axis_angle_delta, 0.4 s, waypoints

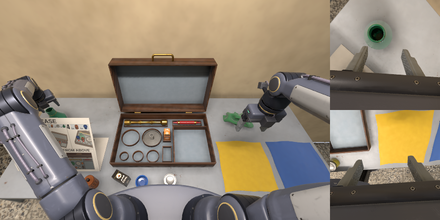R 352 -333 302, 0 0 -100, 0 -100 0, 87. L 568 631 168, 27 22 -94, 63 -78 0, 65. Base. Head 0 52. Camera 48 1 800, 62 0 -78, 0 -100 0

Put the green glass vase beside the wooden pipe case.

right position: 0.0 0.0 0.0
left position: 0.6 3.1 -1.2; rotation: 0.38 -0.49 0.78 2.8
base: 0.0 0.0 0.0
